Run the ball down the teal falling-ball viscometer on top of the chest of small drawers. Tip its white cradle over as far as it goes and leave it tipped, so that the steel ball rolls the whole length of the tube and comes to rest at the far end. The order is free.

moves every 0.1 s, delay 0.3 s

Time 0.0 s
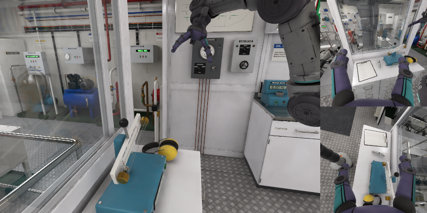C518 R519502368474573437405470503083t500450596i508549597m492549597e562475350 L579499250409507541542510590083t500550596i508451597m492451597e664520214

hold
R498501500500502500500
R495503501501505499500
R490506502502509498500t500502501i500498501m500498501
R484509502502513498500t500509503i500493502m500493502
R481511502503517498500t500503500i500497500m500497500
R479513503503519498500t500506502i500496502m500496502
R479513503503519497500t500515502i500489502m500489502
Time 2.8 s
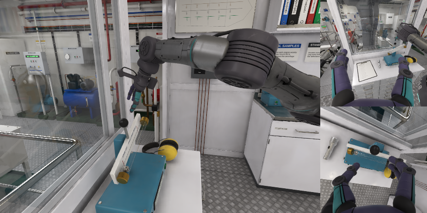C518 R476539376459588523486469594050t500470596i508531597m492531597e535505328 L579499250409507541542510590083t500550596i508451597m492451597e664520214

hold
R500500500t500502500i500499500m500499500
R497505502
R493514505t500509499i500494500m500494500
R489521507t500501500i500498500m500498500
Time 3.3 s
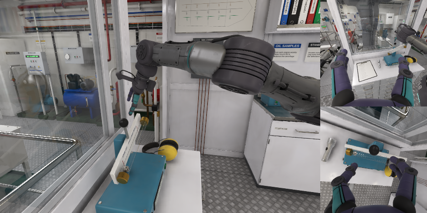C518 R476540376460588525489469594056t500466596i508533597m492533597e534508328 L579499250409507541542510590083t500550596i508451597m492451597e664520214

R487525509t500503500i500496500m500496500
R488525508i500495500m500495500
R490522507t500502500
R493516505500500501500t500505500i500493500m500493500
R495511503t500508500i500491500m500491500
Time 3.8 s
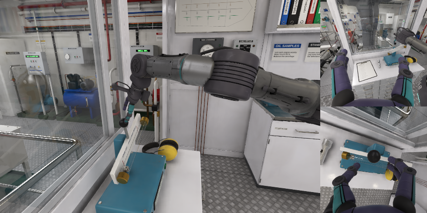C518 R471550379460589525489469594047t500471596i508529597m492529597e531512332 L579499250409507541542510590083t500550596i508451597m492451597e664520214

R497506502t500510500i500495500m500495500
Rt500505500i500495500m500495500
Rt500505500i500496500m500496500
Rt500506498i500495499m500495499
Rt500514495i500490497m500489497
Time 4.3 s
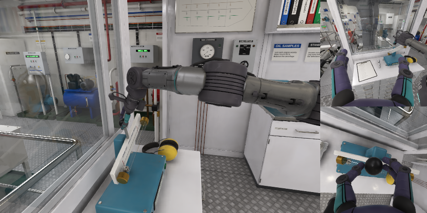C518 R468557381460588525489469594029t500479596i508520597m492520597e529517336 L579499250409507541542510590083t500550596i508451597m492451597e664520214

R500499502t500521491i500485495m500484495
R501498504498500500500m500484495
R502497507496500501500t500521491i500486495m500483494
R503497510495500502500
R504496513494500502500
R504496515493500501500
R504497516493500501500e500500519
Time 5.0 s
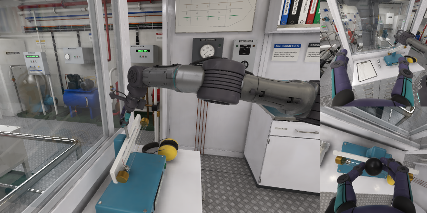C518 R468556382459589521489472595025t500481596i508516596m492518596e529516338 L579499250409507541542510590083t500550596i508451597m492451597e664520214

R505498517493500502500
R505499517493500502500
R504500516493500502500
R504501517494500501500
R504502517494500501500
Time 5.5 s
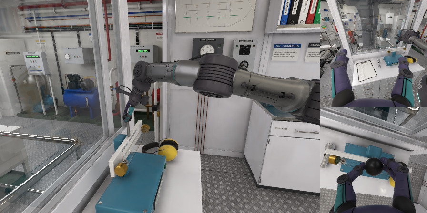C518 R469555389457590509489485598024t500482595i508516596m492518597e529515347 L579499250409507541542510590083t500550596i508451597m492451597e664520214

R504503516494500502500
R504504515494500502500
R503503513496500501500
R503503510497500501500
R503502508498500501500
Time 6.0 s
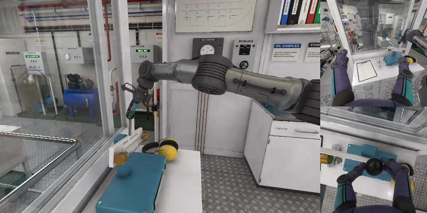C518 R471556397454589497490498599024t500482595i508516596m492518597e531515359 L579499250409507541542509590083t500550596i508451597m492451597e664520214

R502501507499500500500t500519493i500485495m500482493
R502501506500500500500
R502501505500500500500 L501499502
hold
Rt500521492i500488496m500485494
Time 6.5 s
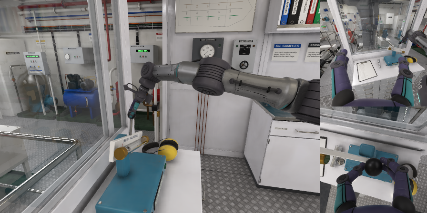C518 R471557400453588491489504599024t500481595i508515596m492517597e532518366 L579499250409507541542509590083t500550596i508451597m492451597e664520214

hold
hold
R501501503t500515495i500492497m500490496
R501500501t500505499i500498499m500497499
Rt500499500i500501500m500501500
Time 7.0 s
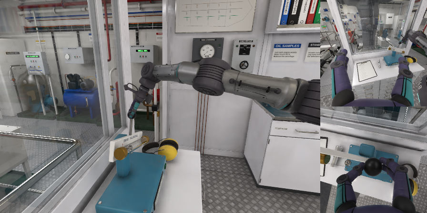C518 R471557400453588490489505599024t500480596i508515596m492516597e533518367 L579499250409507541542509590083t500550596i508451597m492451597e664520214

R501499500
R501497500
R503495500t500501500i500501500m500501500
R506489501t500498500i500503500m500503500
R509482501t500494500i500509500m500509500
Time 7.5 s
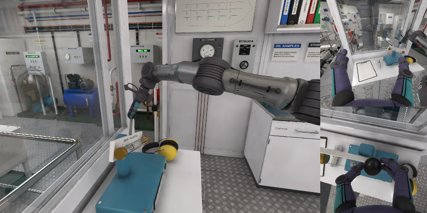C518 R472557400453588491490505599028t500478596i508517597m492518597e532517366 L579499250409507541542510590083t500550596i508451597m492451597e664520214

R514471502t500490500i500512500m500511500
R518462502t500489500i500513500m500512500
R519457503t500488500i500513500m500511500e509476494
R518457503t500488500i500512500m500511500e509480498
R514466502t500488500i500512500m500512500
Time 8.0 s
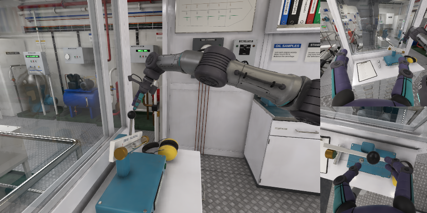C518 R476547401453588491489504599044t500471596i508526597m492527597e533511364 L579499250409507541542510590083t500550596i508451597m492451597e664520214

R509476501t500489500i500512500m500512499
R504488501i500511499m500511499
Rt500495500i500507500
Rt500498500i500503500
R500500500
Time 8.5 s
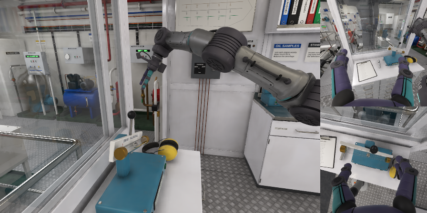C518 R484529402453588491489504599080t500453596i508544597m492544597e538501363 L579499250409507541542510590083t500550596i508451597m492451597e664520214

hold
hold
hold
hold
hold
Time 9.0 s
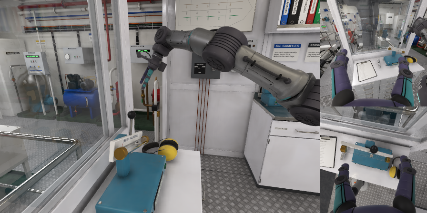C518 R484529402453588491489504599083t500450596i508549597m492550596e538500363 L579499250409507541542510590083t500550596i508451597m492451597e664520214

hold
hold
hold
hold
hold
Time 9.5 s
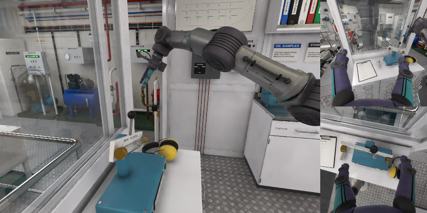C518 R484529402453588491489504599083t500450596i508549597m492550596e538500363 L579499250409507541542510590083t500550596i508451597m492451597e664520214

hold
hold
hold
hold
hold
